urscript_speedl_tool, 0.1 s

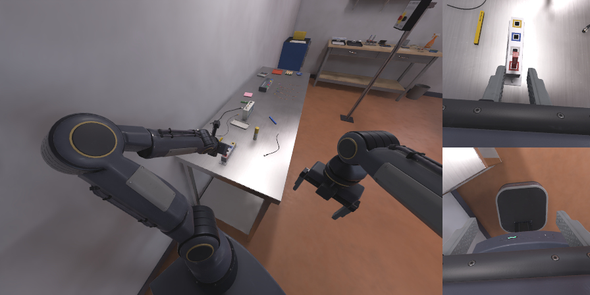R 286 430 206, 0 100 0, 66 0 -75, 110. L 3 517 513, 30 74 60, 89 0 -45, 30. Base. Camera 1556, 0 71 71, 100 0 0

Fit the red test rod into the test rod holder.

speedl(in_tool([0.004, 0.001, 0.001, 0.00, 0.00, 0.00]), a=5) # right
rq_move(0) # right
speedl(in_tool([-0.008, -0.014, 0.135, 0.00, 0.00, 0.00]), a=5) # left
rq_move(185) # left
set_base([0.000, 0.000, 0.00])
